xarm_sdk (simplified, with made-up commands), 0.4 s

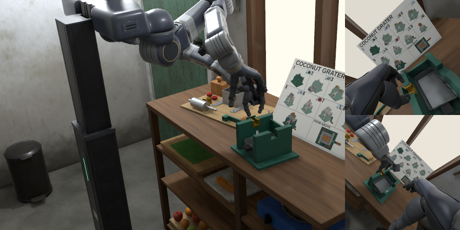R 304 -333 308, -1 1 -100, 98 21 0, 96, tips 15 -12 123, 21 106 124, 4 106 125, -13 107 122, -28 104 102. L 465 -177 154, 0 -3 -100, -100 10 0, 19, tips 15 -24 124, 15 -71 126, 7 -44 73, -10 -40 66, -21 -40 59. Base. Camera -471 -1397 870, 40 82 -42, 87 -47 -10
right.set_servo_cartesian([303.6, -333.4, 308.0, -179.8, -0.4, 102.1])
right.set_gripper_position(850)
right.move_thumb(15.0, -12.0, 123.1)
right.move_index(21.1, 105.7, 124.2)
right.move_middle(3.9, 106.3, 125.3)
right.move_ring(-12.5, 106.7, 121.6)
right.move_little(-28.1, 104.4, 102.2)
left.set_servo_cartesian([465.4, -176.8, 154.0, 180.0, -1.7, -95.5])
left.set_gripper_position(164)
left.move_thumb(15.3, -23.6, 124.3)
left.move_index(15.2, -70.5, 125.7)
left.move_middle(6.6, -43.7, 72.7)
left.move_ring(-10.1, -39.9, 65.7)
left.move_little(-21.3, -39.7, 59.0)
base.move(0.0, 0.0, 0.0)

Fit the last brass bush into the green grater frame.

right.set_servo_cartesian([303.5, -333.2, 308.0, -179.8, -0.4, 102.1])
left.set_servo_cartesian([476.1, -110.2, 174.9, 180.0, -1.6, -92.8])
left.set_gripper_position(171)
left.move_thumb(15.4, -22.8, 124.3)
left.move_index(15.1, -70.7, 125.6)
left.move_middle(6.6, -43.7, 74.7)
left.move_ring(-10.1, -39.6, 65.2)
left.move_little(-21.4, -38.7, 59.8)
